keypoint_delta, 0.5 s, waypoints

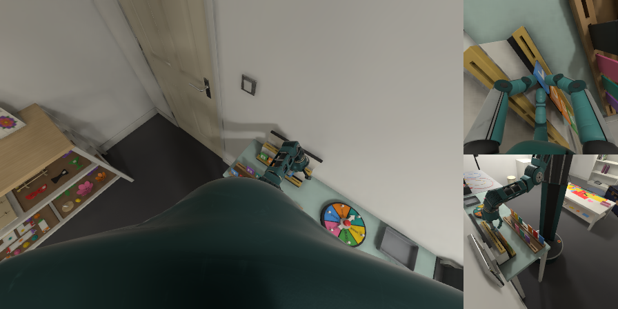R 335 822 329, 2 100 0, -98 2 18, 17, tips 0 -16 153, 14 8 153, -15 9 153. Base. Camera 1717, 0 89 47, 100 0 0

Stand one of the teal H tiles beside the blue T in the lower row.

R476469468506499500495499502t500497500i502501500m499500500 B500500500
